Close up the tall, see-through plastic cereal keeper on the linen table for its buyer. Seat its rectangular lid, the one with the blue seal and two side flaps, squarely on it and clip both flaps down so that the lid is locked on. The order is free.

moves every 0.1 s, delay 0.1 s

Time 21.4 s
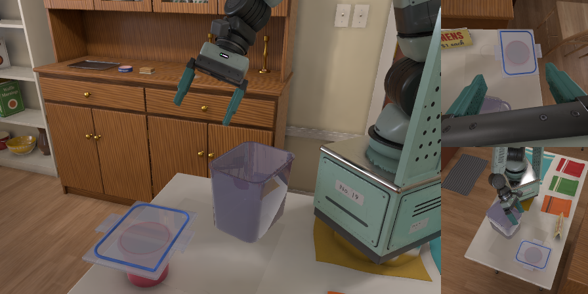C524 R489553409461580454408469524094e574454425

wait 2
Re501500507
Re502500511
Re502500512
Re501501511
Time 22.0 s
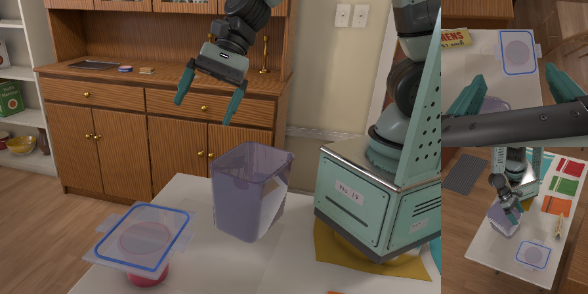C524 R489553409461580454408469524094e574454429

Re501501512
Re501501512
Re501501512
Re501501513
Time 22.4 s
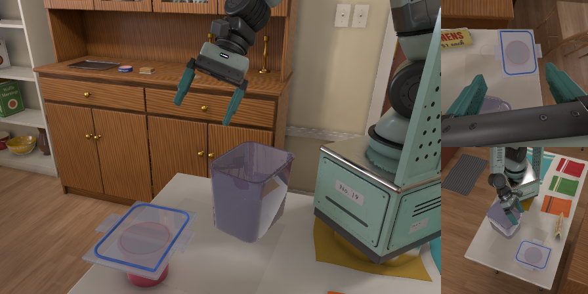C524 R489553409461580454408469524094e575454433

Re501502514
Re501502514
Re501502514
Re501503516
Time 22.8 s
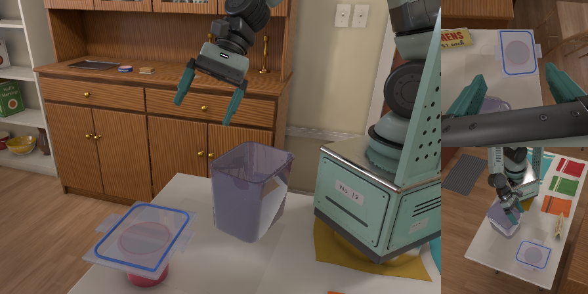C524 R489553409461580454408469524094e575455438

R500502499499502500500
R499505496499505500500
R499512491497512500500
R498518487495519500500
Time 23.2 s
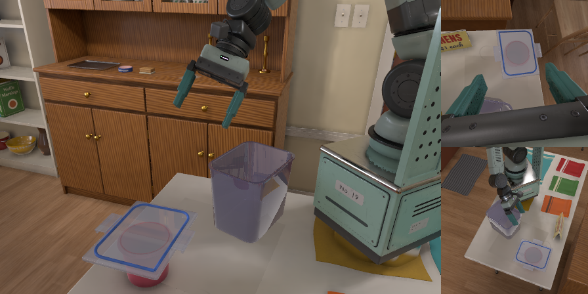C524 R489555408459579456410469530094e575456442

R498524484494524499500
R498527483494527498500e474526548
R500529482494529498500e461543563
R500528482493531499500e451553554
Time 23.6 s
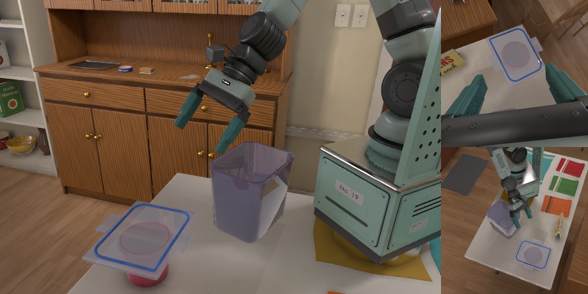C524 R488565401446577466425475561094e569461452

R498528481493531500500
R498529481493531500500
R499530482494531500500
R500529483494530500500
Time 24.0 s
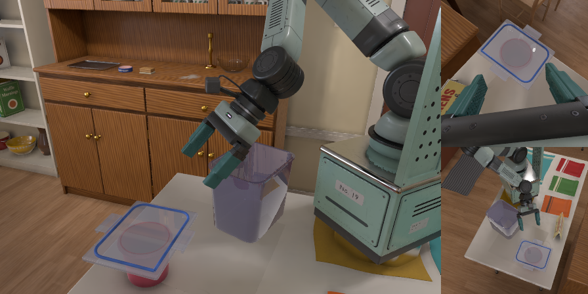C524 R488577393436575484459484590094e547481465

R500530482493531499500
R500530482493531499500
R501529483494529499500
R502527484494527500500e470536462
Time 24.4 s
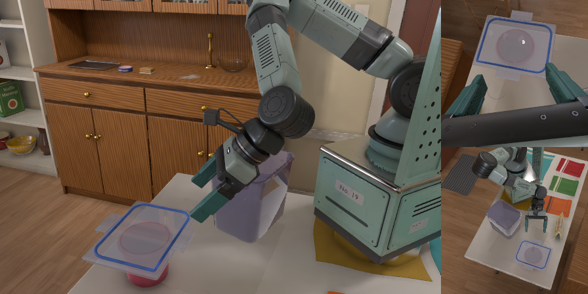C524 R488590385435576505501494600094e527497451

R502521487495522500500e479530472
R501516490496516500500
R500508495498508500500
hold
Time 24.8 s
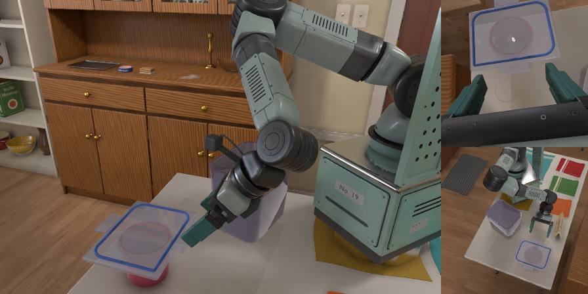C524 R489598380438576518529500596094e517509438

hold
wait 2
R499506501500500500484
R497514501
R496523501
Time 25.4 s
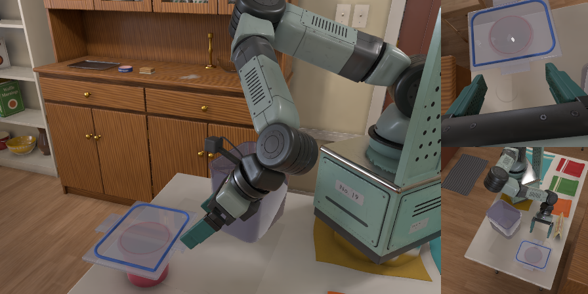C524 R489599380438576519529500596091e517510437

R495528501
R495529502
R494525502
R492516502
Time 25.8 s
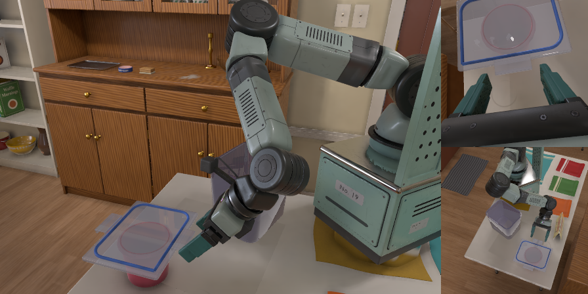C524 R487610381438576519530500596078e514518436

R491507502
R492501502
R495500502
R497500501
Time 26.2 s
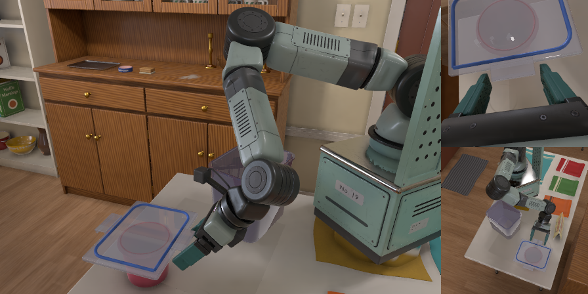C524 R484614381438576519529500596078e513521436

hold
hold
R500500500500500500460
R500500500500500500460
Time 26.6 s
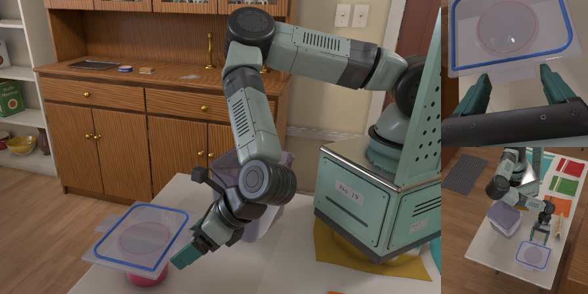C524 R483614382438576519529500596078e513521436

R500500500500500500460
R500500500500500500460
R500500500500500500460
R500500500500500500490
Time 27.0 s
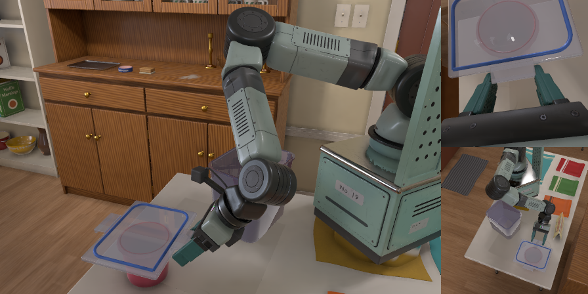C524 R483614382438576519529500596059e513521436

R500500500500500500490
R500500500500500500490
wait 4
R500495500
R499488500501500501500
R499477500501500503500
R499468501501500504500
R499462503501497505500e510474508
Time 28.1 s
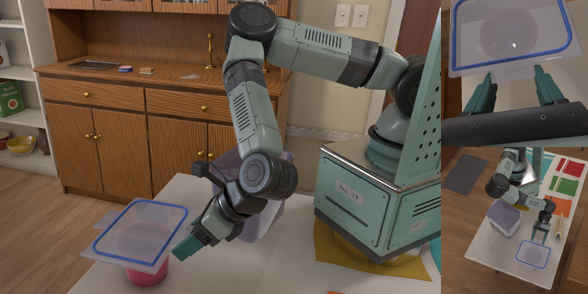C524 R483609382437575519529500596059e514517437

R499462505502494505500e512472513
R500470509501488504500
R501481512500483503500
R502491515500479502500
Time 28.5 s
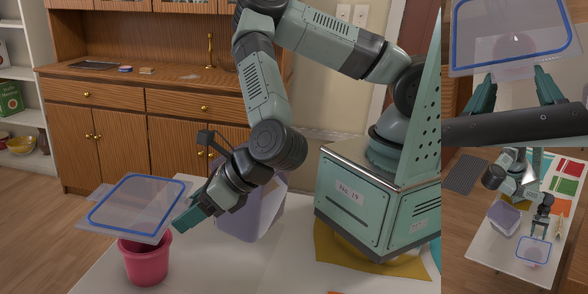C524 R482595384431571514520500598059e519506442

R502494517500476501500
R503495518500474501500
R504496518499474501500
R505496517499475501500
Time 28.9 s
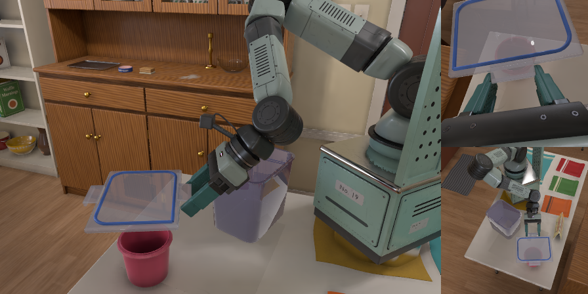C524 R483591390429570490487500599059e529499460

R505496518500475500500
R505495518500475500500
R505495519499475501500
R505495519499475501500
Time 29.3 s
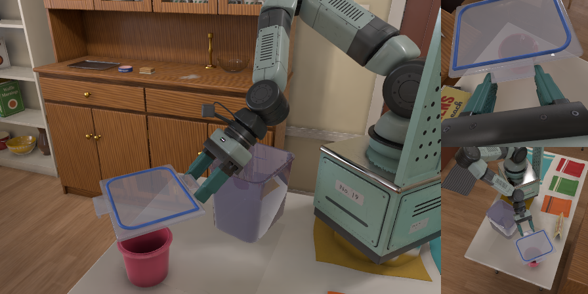C524 R485590398437569465452500588059e543495476

R506496519499474501500
R507496519499474500500
R507496519499475500500
R507495519500475500500
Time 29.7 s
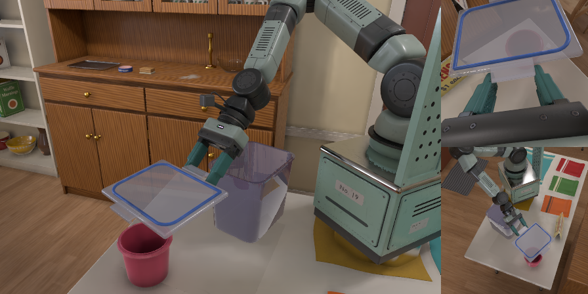C524 R488588406453568444424500564059e555494485

R508495519500475500500
R508496520499475500500
R508496521499474500500
R508496520499475500500
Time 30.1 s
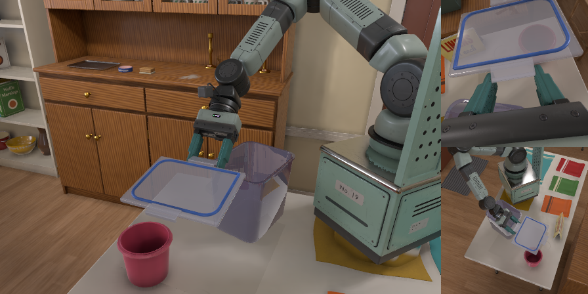C524 R491586414476568431405500532059e559495488

R509496520499475500500
R509496521499475499500e491515504
R509495522499474499500
R508495522499475500500
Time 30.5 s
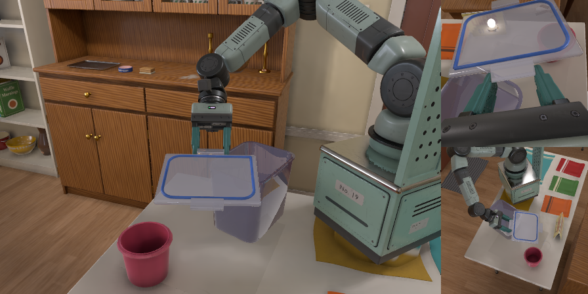C524 R495584423503567426400500496059e556500490

R508496523499475500500
R508496523499474499500
R508496524499474499500
R508495524500474499500
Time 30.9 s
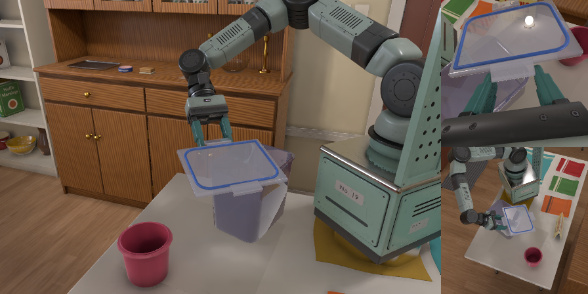C524 R498583433530567431408500461060e551505489

R507495524500474500500e484512493
R506496522499476500500
R506497521499478499500
R505497516500484499500
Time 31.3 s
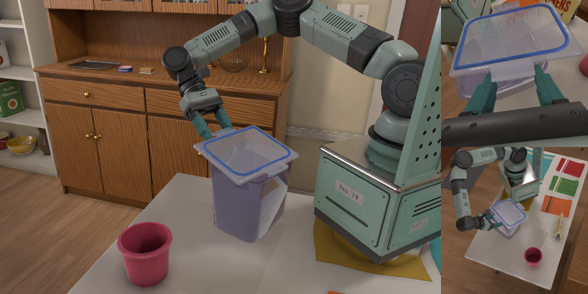C524 R501581443552566446428500430060e544510486

R503498510500489500500
hold
hold
R500500500
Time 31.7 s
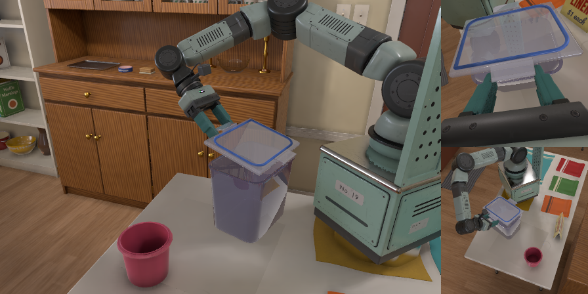C524 R502580448561566456441500419060e541511484

hold
hold
R501503500
R501508500
R501514501
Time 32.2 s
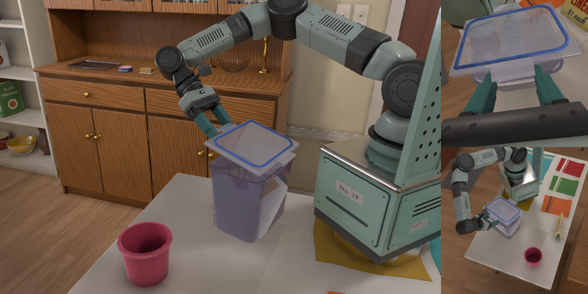C524 R502581448561566456441500419060e542511484

R500517501
R499519501
R498518501
R498516502
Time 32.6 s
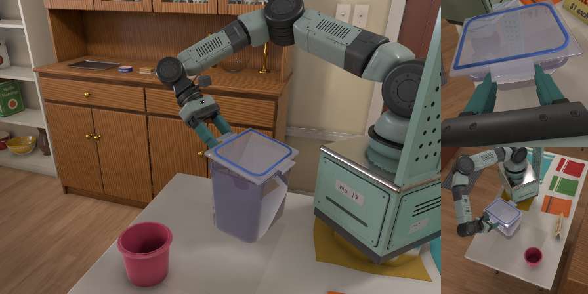C524 R502588448561566456441500419060e540515485

R498513501
R499510501
R499506500500500500511e499508502
R500503500e500505502
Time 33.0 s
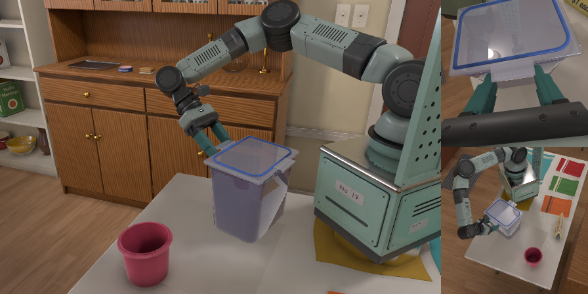C524 R502593449561566456441500419060e539519484

hold
R500500500
hold
hold
R500494500
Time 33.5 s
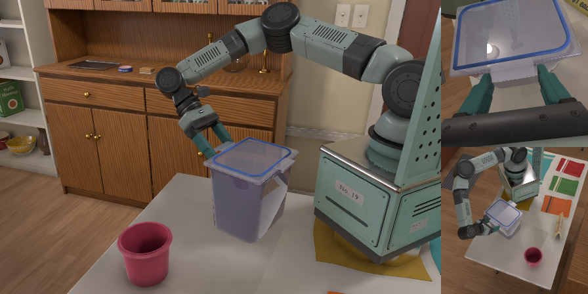C524 R502594449561566456441500419071e539520485

R500486500
R500475500
R500470499
R497476494
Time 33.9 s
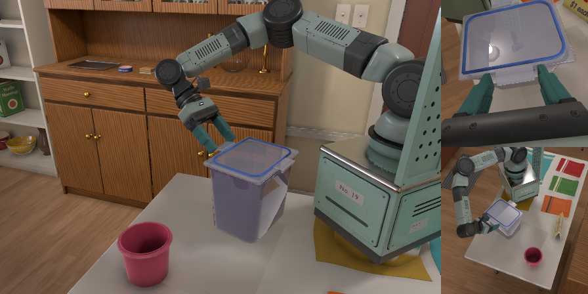C524 R502586449561566456441500419071e540516485

R494488489
R490498484
R488505484
R490510490e490513495
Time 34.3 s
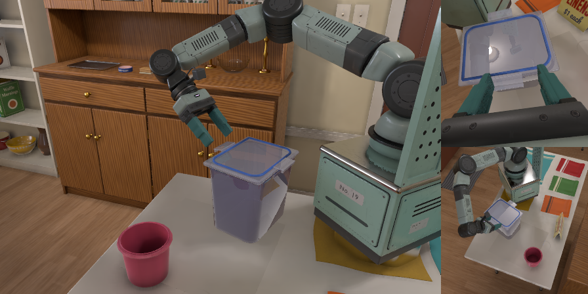C524 R499582444561566456441500419071e538513482

R493512498
R494513503
R495513504
R496513504
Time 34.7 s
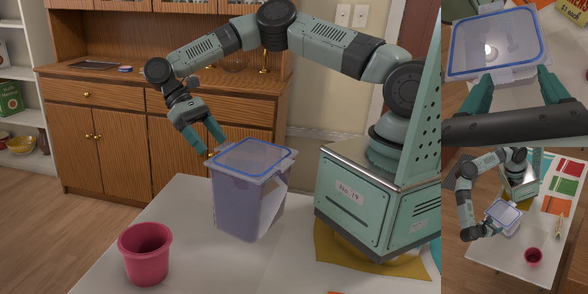C524 R495588443561566456441500419070e534519480

R497512503
R497511501
R498510501
R499509500
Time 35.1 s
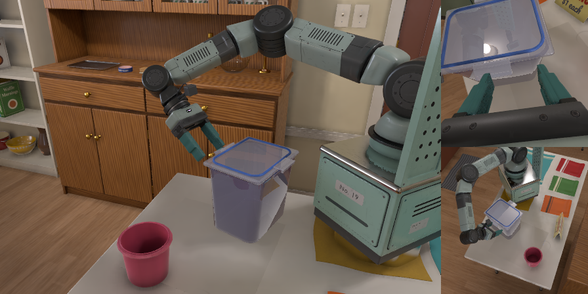C524 R494592444561566456441500419071e533522479

R500508500
R501506500
R501505500
R502505499
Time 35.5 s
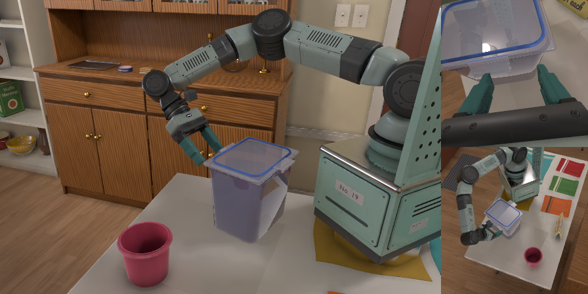C524 R494595444561566456441500419070e532523479

R503504497
R504503497
R505502496
R505501497
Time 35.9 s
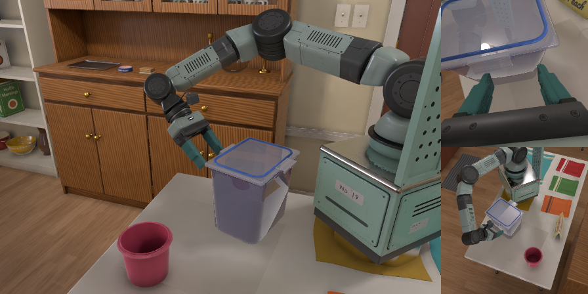C524 R496597443561566456441500419071e533524480

R504501497
R503500498
R501500499
hold
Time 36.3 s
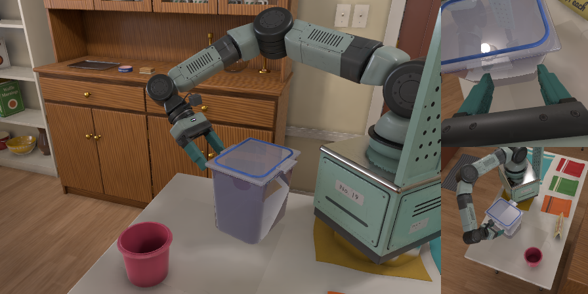C524 R497597442561566456441500419071e534523480

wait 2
R497495502
R494489504
R494478504
R496469503e504487499
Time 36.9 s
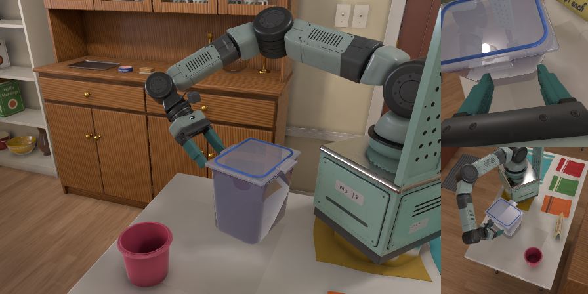C524 R496595443561566456441500419071e533522480

R498463502501499500500
R502465500503499500500
R510473496508497502500
R519485493513495503500
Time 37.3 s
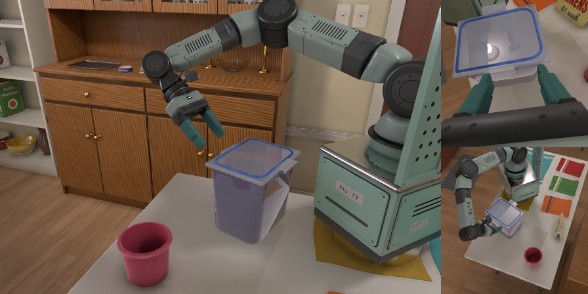C524 R495581443561567457442502419071e535514479

R529493489520493504500
R536497487524491505500e515453482
R539497485527490506500e514452474
R539497484528490506500e512455467
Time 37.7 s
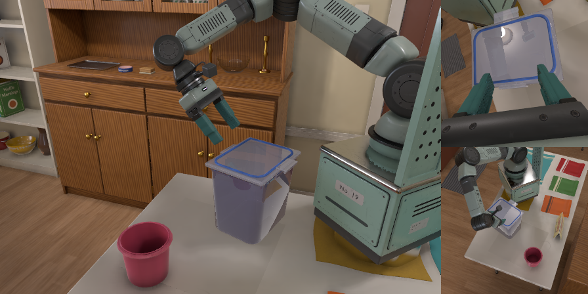C524 R506577439560578482449520416071e541496474

R538496484527490506500
R538495485527490506500
R539494485527490506500
R538494484527490506500
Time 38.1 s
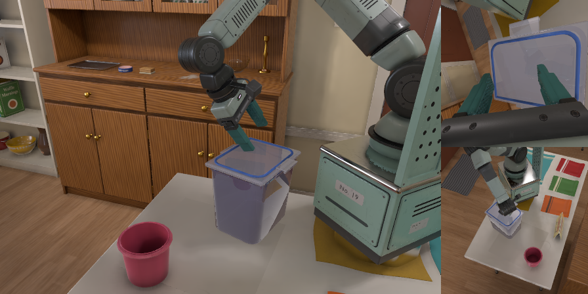C524 R522575433552582524458549423071e545479458

R536493484526491505500
R532494485523492505500e493494460
R526498488518494504500
R519504492512496503500
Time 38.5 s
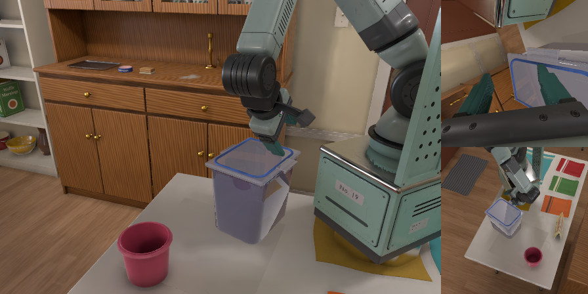C524 R537573426540570559462571441071e544472439

R511510495506498501500
R506515496502499500500
R504516496
R504514497
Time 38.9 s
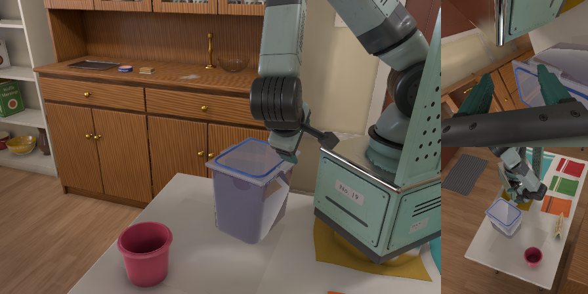C524 R543576424536564568463577448071e539475432

R503512498
R502511499
R501510499
R500508500
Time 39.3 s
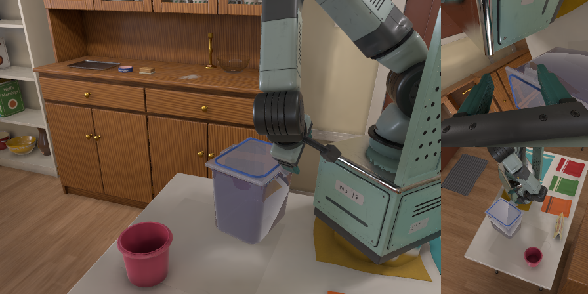C524 R544582423536564568463577448070e535479430

R499506500
R498505501
R497503502
R496503503
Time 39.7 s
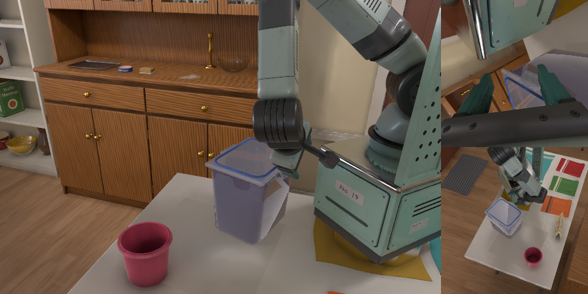C524 R544585423536564568463577447070e533481430

R496502503
R495501503
R495501503
R496501503e498503505
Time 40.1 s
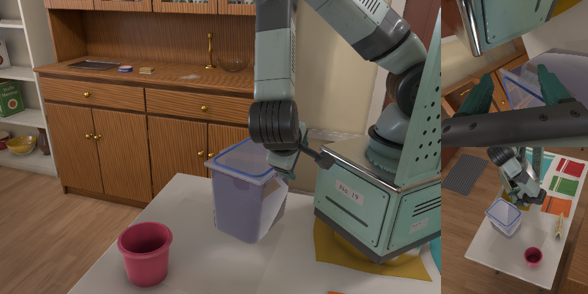C524 R542585424536564568463577447071e533481431

R498500502
R499500501
hold
hold
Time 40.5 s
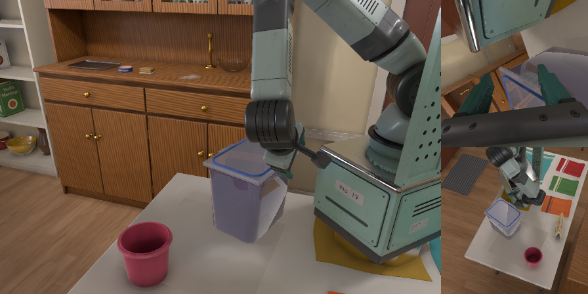C524 R541585425536564568463577447071e532482432

hold
R504497497
R507492495
R507482495
R506473496500500500524
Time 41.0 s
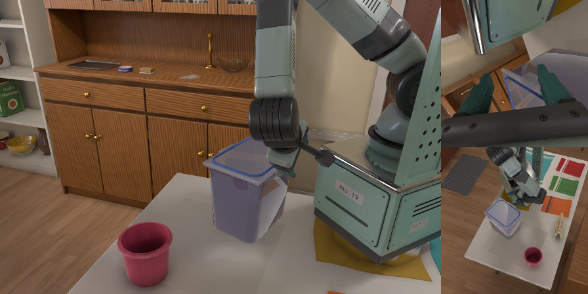C524 R543583424536564568463576447071e533481431

R505463497
R504455497e535469502
R504455497e537471502
R504458497
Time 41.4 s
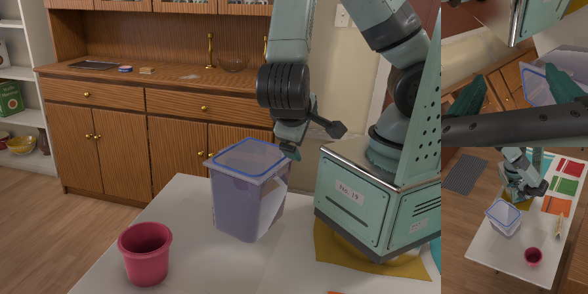C524 R545567422535564568463576447094e545470431

R504469498
R503480499
R501490499
hold
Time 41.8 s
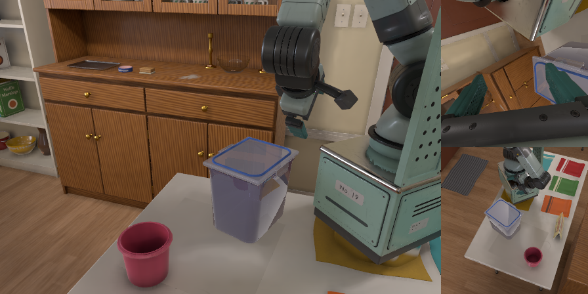C524 R546556421535564568463576447094e557461430

hold
hold
hold
hold
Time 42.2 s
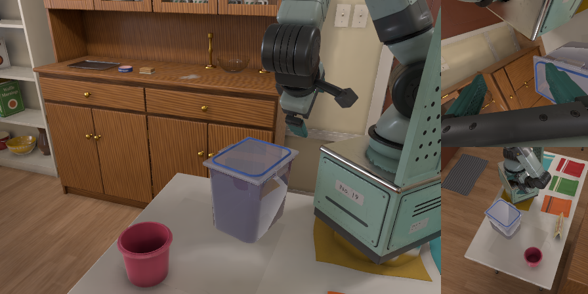C524 R546555421536564568463576447094e558461430

hold
hold
hold
hold
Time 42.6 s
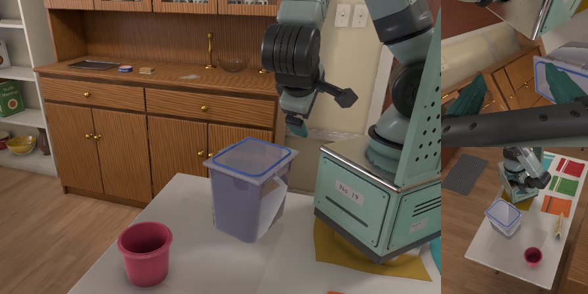C524 R546555421536564568463576447094e558461430

done
